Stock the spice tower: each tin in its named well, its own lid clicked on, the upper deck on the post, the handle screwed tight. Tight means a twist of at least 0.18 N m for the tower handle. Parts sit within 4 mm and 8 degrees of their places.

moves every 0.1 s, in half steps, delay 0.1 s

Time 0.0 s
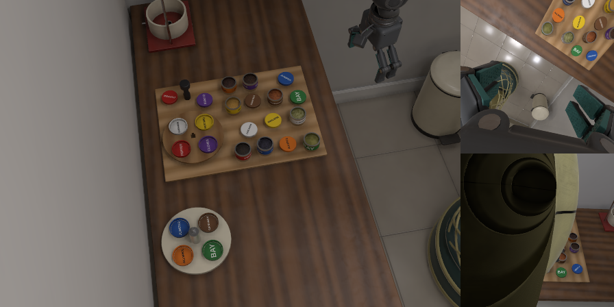C560 R576758463500600499460500591112e683643463

hold
B504500500
B514500500
B526500500
B538500500
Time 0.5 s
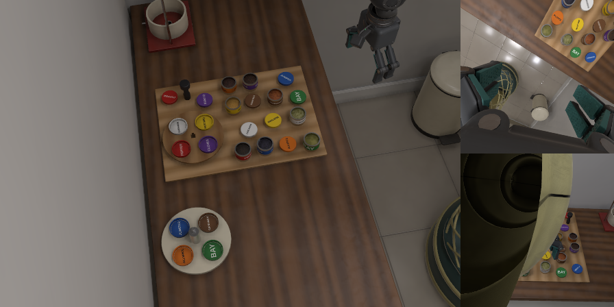C560 R573757462499600499460500591112e680643462

B548500499
R498500498 B556500499
B561500499
B562500500
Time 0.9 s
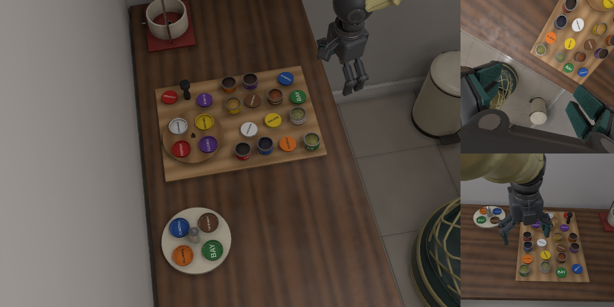C560 R549757451499600499460500592112e656643451

B560500500
B556500500
B548500500
B537500500
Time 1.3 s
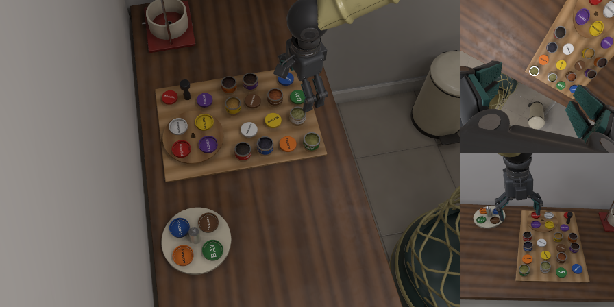C560 R527758442500600499460500592112e634643441

B525500500
hold
hold
hold
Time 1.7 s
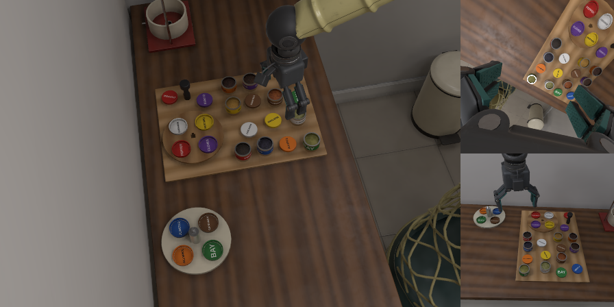C560 R522758439500600499460500592112e628643438

hold
hold
hold
hold
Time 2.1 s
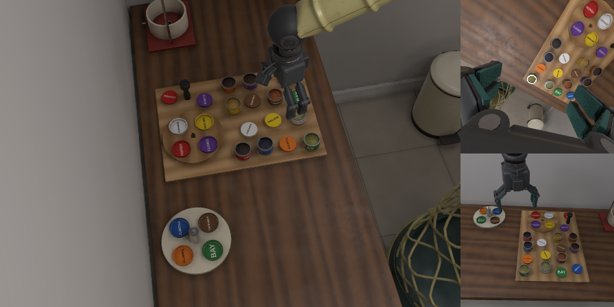C560 R522758439500600499460500592112e628643438

hold
hold
R508518502500504500460
R520540509500506500460
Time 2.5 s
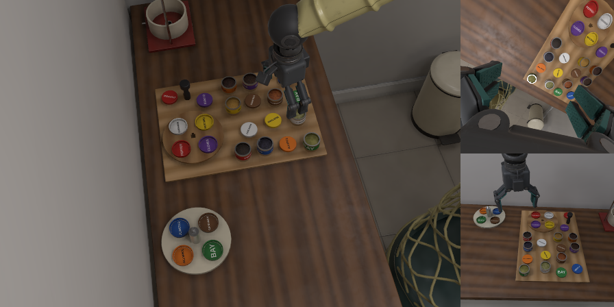C560 R522759439500600499461500592110e628643438

R531566513500510500460
R539584518500514500472
R541592520500514500500
R541592520500514500500
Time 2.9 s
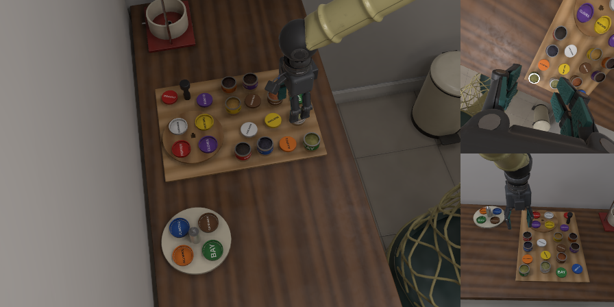C560 R530776443500600499469501595064e625644438

R541594518500516500500
R539596516502516500500
R537598516502516500500
R535598516500514500500
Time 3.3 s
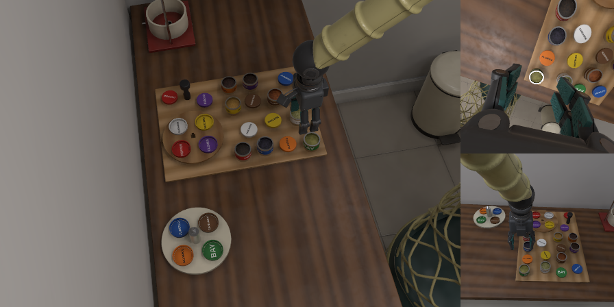C560 R538798447500600500481500598064e615648438

R531598515500514500500
R527594513500514500500
R520574507500512500500
R512552503500508500500
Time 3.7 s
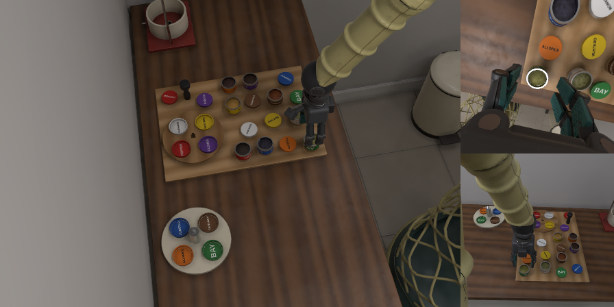C560 R544818450500600499491501600064e601654440

R508526502
hold
hold
hold
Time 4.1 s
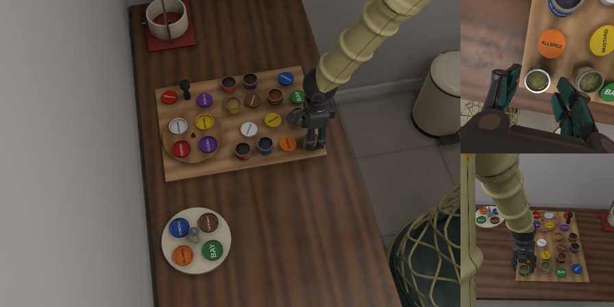C560 R545821450500600500492500600064e598656441

hold
hold
R500514500
R500530500
R498536500
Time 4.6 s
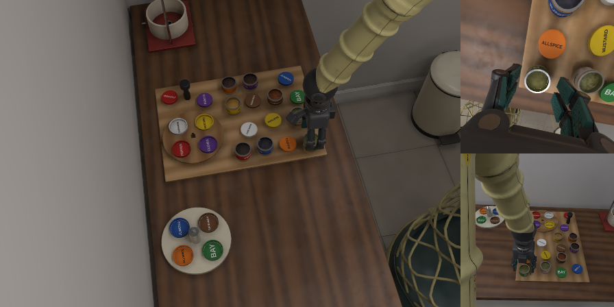C560 R545823450500600500492500600064e595658441

R500532500
R502518498
R502504498
hold
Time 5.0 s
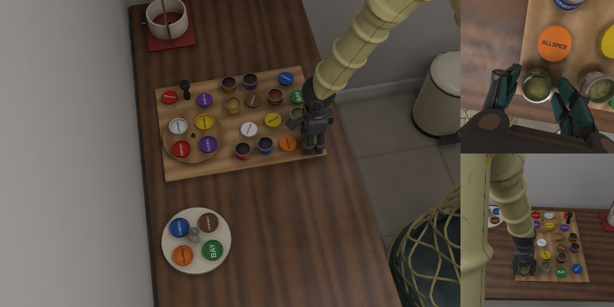C560 R545829450500600500492500600064e591660442

hold
R500500500500502500468
hold
hold
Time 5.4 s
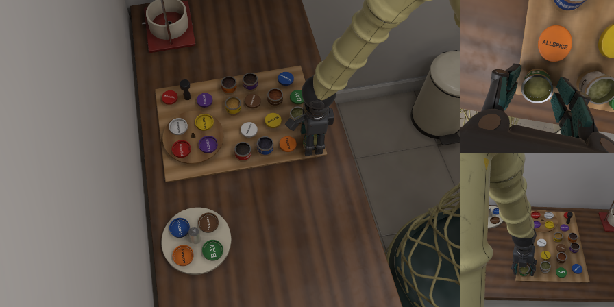C560 R545829450500600500493500600063e591660442

hold
R500496500
R498478498
R494460492
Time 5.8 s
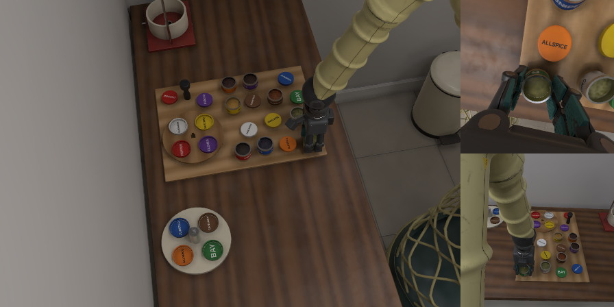C560 R545828450500600500493500600045e593659442

R477450473502506500500e536480456
R458450452502512500500e525490433
R441468431500516500500e505504426
R431488425500518500500e485520429
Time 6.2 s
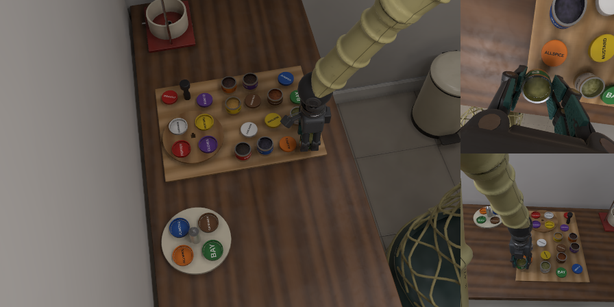C560 R538818443500600500499500600045e598657429

R427500423500520500500e475530431
R428502421498520500500e475532433
R428502419498520502500
R430502421500520502500
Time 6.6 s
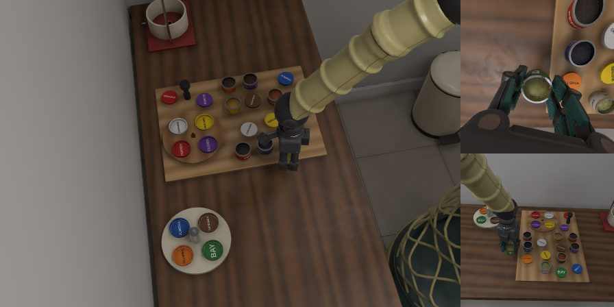C560 R522817426501600500514500599045e593664413

R429504423500520502500
R428504421498520502500
R428502421498520502500
R427502423500520502500
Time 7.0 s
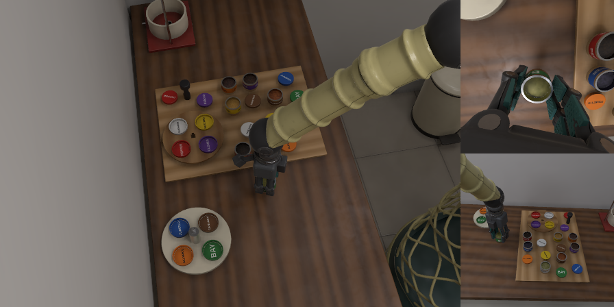C560 R507818408501600500529500596045e588674399

R428502421500520502500
R428502421500520502500
R427504423500520502500
R429504423498520502500e474560451
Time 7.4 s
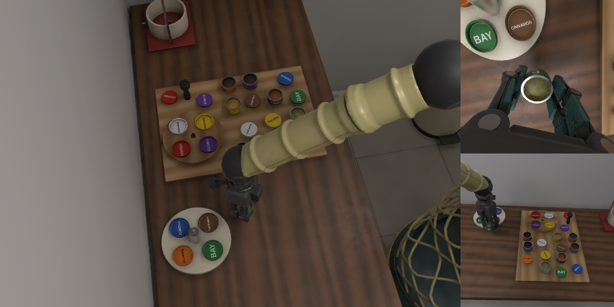C560 R491819391500600501543499590045e583686386

R430506421498520502500e472564455
R431510425500518502500
R447514442500514502500
R464514462500510502500
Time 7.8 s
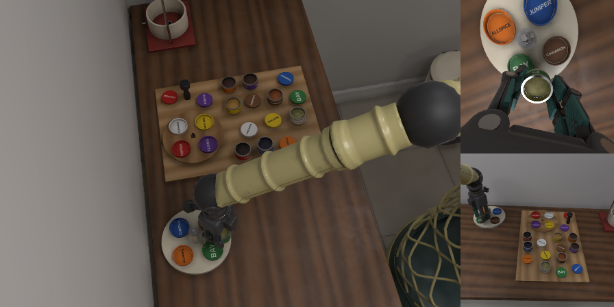C560 R476821374501600501556499583045e577699378

R481506483498506502500
hold
hold
hold
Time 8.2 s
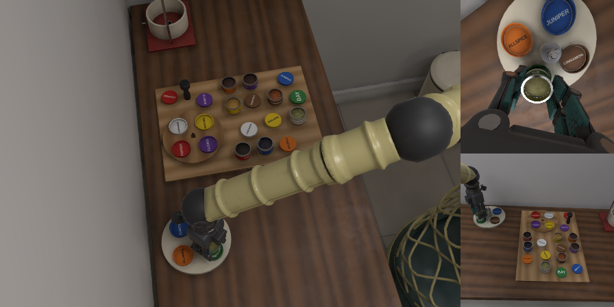C560 R473822371500600500559500581045e575701377

R502510500
R504520502
R502516502
R500508500
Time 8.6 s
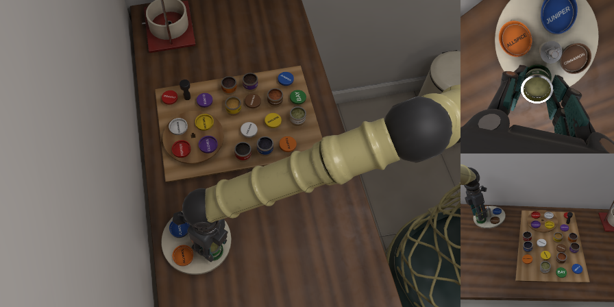C560 R473825371500600500559500581045e575703377

R502510500
R502518500
R500514500
hold
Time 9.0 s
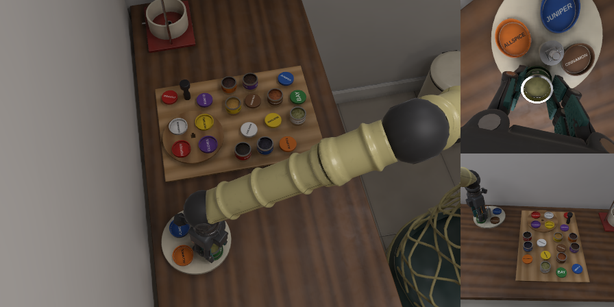C560 R473828371500600500559500581045e574704377

hold
R502500500
R502500500500500500518
hold
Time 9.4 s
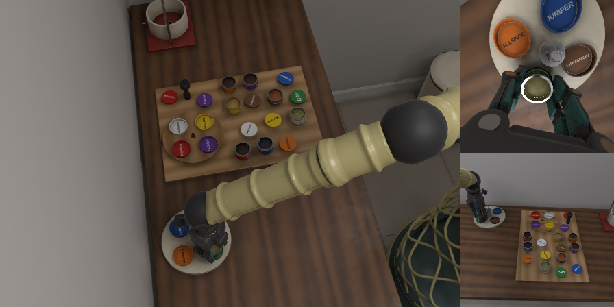C560 R473828371500600500559500581049e574704377

R500500500
hold
R500496500
R500478500
